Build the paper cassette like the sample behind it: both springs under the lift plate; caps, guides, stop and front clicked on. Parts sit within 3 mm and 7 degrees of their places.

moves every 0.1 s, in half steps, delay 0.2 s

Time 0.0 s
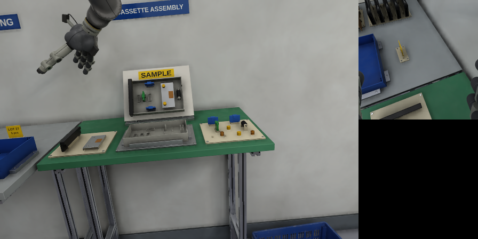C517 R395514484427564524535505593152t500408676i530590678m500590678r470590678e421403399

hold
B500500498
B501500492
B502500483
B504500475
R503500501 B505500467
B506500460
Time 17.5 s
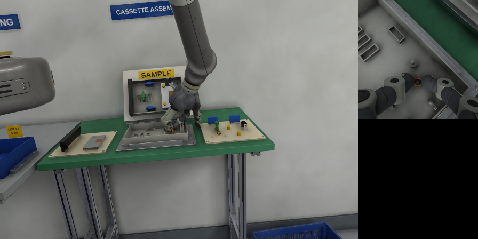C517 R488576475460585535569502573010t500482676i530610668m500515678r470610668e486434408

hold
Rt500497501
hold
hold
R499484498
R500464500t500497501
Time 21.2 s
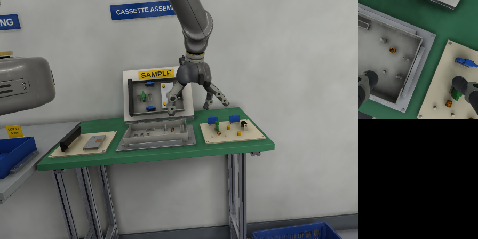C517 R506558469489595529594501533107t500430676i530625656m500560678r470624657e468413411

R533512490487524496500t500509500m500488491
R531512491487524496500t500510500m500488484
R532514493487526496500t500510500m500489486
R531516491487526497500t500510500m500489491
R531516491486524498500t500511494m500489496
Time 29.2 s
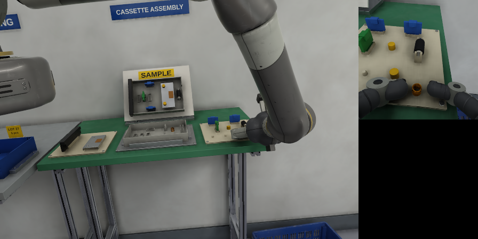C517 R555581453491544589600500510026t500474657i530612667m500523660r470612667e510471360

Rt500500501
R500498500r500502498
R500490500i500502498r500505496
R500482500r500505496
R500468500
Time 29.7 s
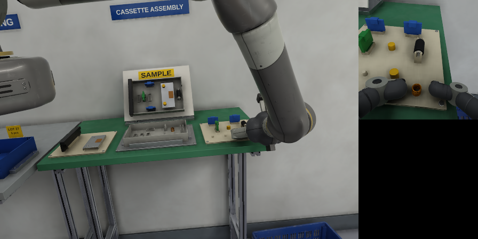C517 R555580453491544589600500510028t500473658i530624658m500524660r470621661e510471360

R500456500
R500456500
R499466498
R500482500
hold
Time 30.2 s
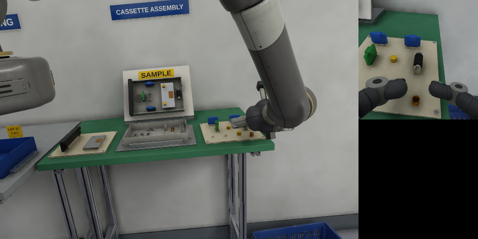C517 R555571453492544589600500509028t500473658i530625657m500524660r470624658e509463359

hold
hold
R500488500
R500472500
R499452498497504499500
R499440498496508500500
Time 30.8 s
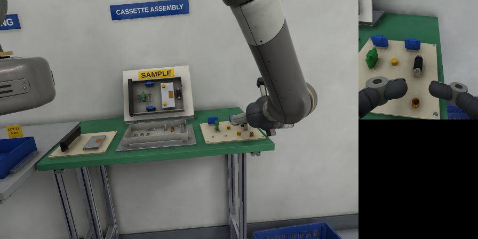C517 R555568453491544589600500510028t500473658i530625657m500524660r470623658e509460359

R497448499493516499500
R496468500491520500500
R497486499491516500500
R499496498494512501500
hold
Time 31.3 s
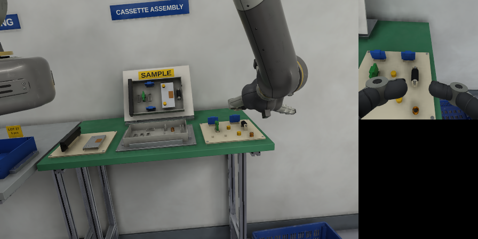C517 R554556452501549587600500498028t500473658i530625657m500524660r470623658e505444356

hold
hold
Rt500498503m500502503
Rt500484514m500516513
Rt500463520m500540520
Rt500448517m500551516
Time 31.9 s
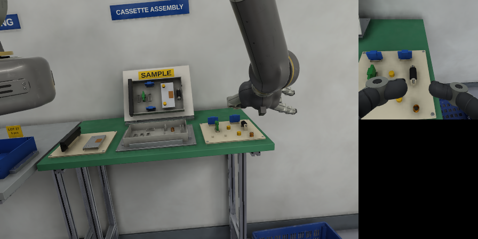C517 R554556452506551586600500493028t500473659i530625657m500525661r470623658e504441356

Rt500452507m500545506
Rt500466499m500531498
Rt500481496
hold
hold
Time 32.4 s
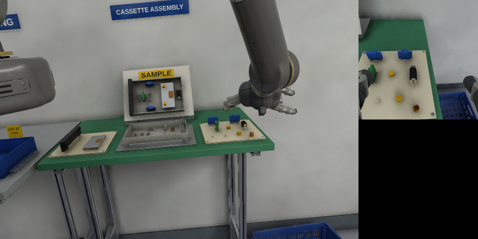C517 R554556452506551586600500493136t500420680i530625657m500580680r470623658e504441356

R498500501497504499500t500507499m500492500
R498502501496510500500t500511500m500488500
R497502499492516502500t500510499m500489499
R496504497490522503500t500509499m500490499
R497504499487524502500t500508499m500489499e488472504
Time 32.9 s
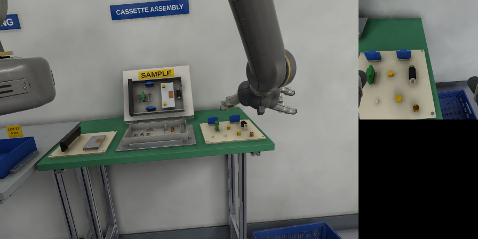C517 R554556452509553585599500490145t500415677i530625657m500583679r470623658e503440356

R496506500486526503500t500508500m500488500
R496508500487526505500t500507500m500487500
R495508498489526505500t500507500m500487501
R496508500489526505500t500507499m500487500
R497508499487526505500t500508499m500488500
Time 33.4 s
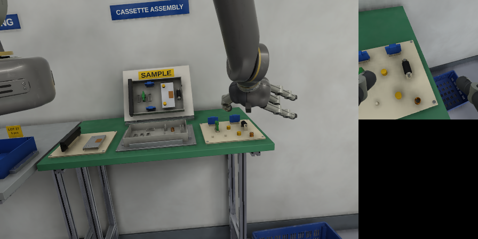C517 R554557452524561576595501469118t500426676i530625657m500567678r470623658e501433357

R498508501488526506500t500508500m500488500
R498508501488526506500t500509500m500488500
R502508499488526506500t500510500m500488500
R500508500488526508500t500510500m500488500
R498510501488526508500t500510500m500488500
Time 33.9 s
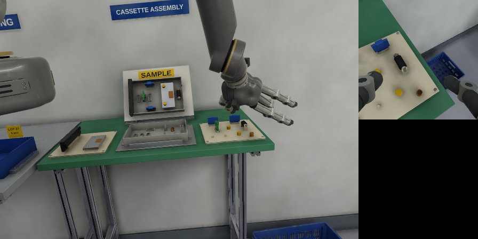C517 R553561451537571560584502445087t500437676i530625657m500547678r470623658e495425375

R500512500488528508500t500510500m500488500e460488585
R501514502491528509500t500512500m500488500e459494583
R501514502491526509500t500512500m500489500e461500578
R501516502491524509500t500512500m500495500e464504570
R501516502493522508500t500512500m500496500e470510560
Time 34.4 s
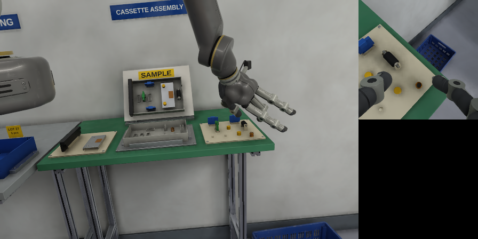C517 R553564451544579542567502426055t500451676i530625657m500529678r470623658e486421395

R498516501495518507500t500512500e478510545
R500512500496512504500t500512500
Rt500505500
Rt500502499i500497503m500494498r500499500
Rt500503500i500500501m500499500r500501499
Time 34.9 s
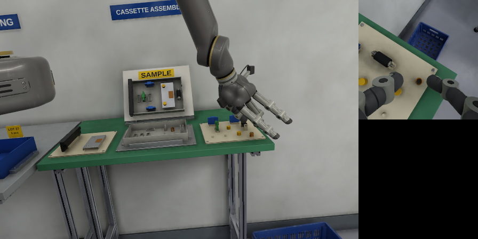C517 R553568450544585530553503415032t500468676i530625657m500522678r470623658e480423408

Rt500505500m500501500r500502498
R500504500i500501499
R500522500t500501500m500501500
R500540500t500502499i500499501m500495498r500502498e502532526
R502542499t500502500i500502498m500501500r500503497e500536531
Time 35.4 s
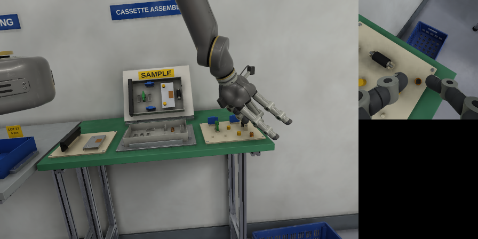C517 R553569450544585529553502415025t500473676i530624658m500521678r470621660e479424409

R500532500t500503499i500501499m500497499r500503498e498528528
R499518498t500504499i500497502m500495499r500499501
Rt500500501i500503497m500502501r500504496
Rr500503497
Ri500503497
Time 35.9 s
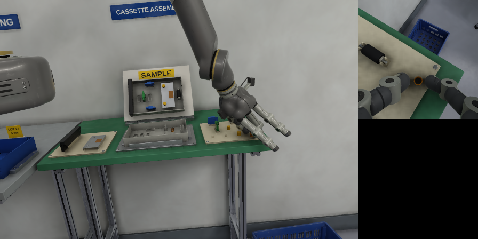C517 R553577450544585530553502415019t500476675i530621660m500519677r470622660e480431415

Rt500503501i500504496m500497501
Rt500505500
Rm500495500
Rt500503500m500499500
Rt500504499i500504496m500495498r500502498
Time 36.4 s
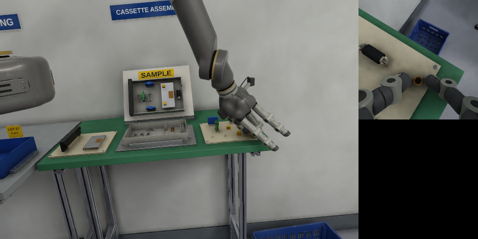C517 R553577450544585530553502415020t500477676i530619662m500520678r470621660e480431414

Ri500501499m500494498r500499501
Ri500499501r500497502
Rt500503499i500499501r500497503
Ri500499500r500497502
Ri500499501r500495504
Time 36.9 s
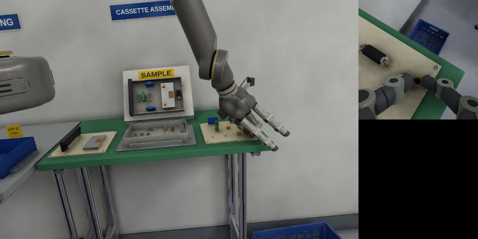C517 R553577451544585530553503415010t500481676i530617664m500514677r470619662e480431415

hold
Ri500496503r500495503
R501496497i500499501r500498501
R499484498
R492462502m500498500r500497502e478470500
